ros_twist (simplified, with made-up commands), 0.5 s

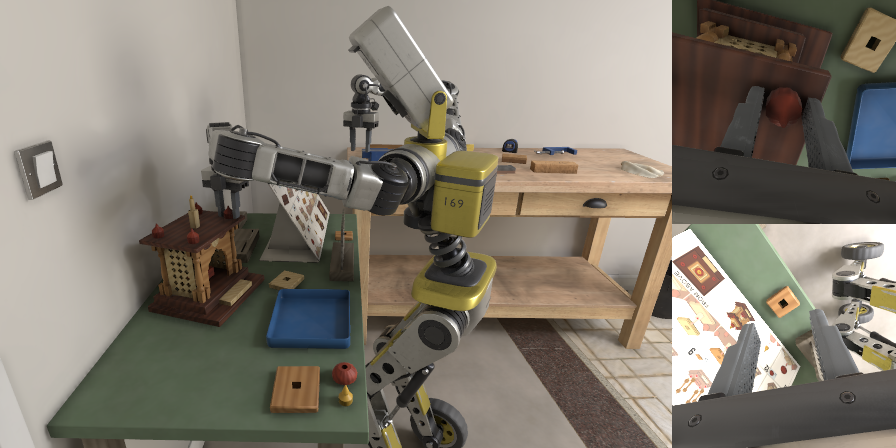R 370 -294 308, 0 0 -100, -99 -12 0, 42. L 495 229 219, 0 0 -100, -97 -23 0, 34. Base. Camera -297 997 633, 47 -79 -39, -86 -51 0

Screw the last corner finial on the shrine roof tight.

right_twist: {linear: {x: 0.000, y: 0.000, z: 0.000}, angular: {x: 0.00, y: 0.00, z: 0.00}}
right_gripper: {position: 0.042}
left_twist: {linear: {x: 0.001, y: 0.000, z: 0.000}, angular: {x: 0.00, y: 0.00, z: -1.66}}
left_gripper: {position: 0.019}
cmd_vel: {linear: {x: 0.000, y: 0.000}, angular: {z: 0.000}}
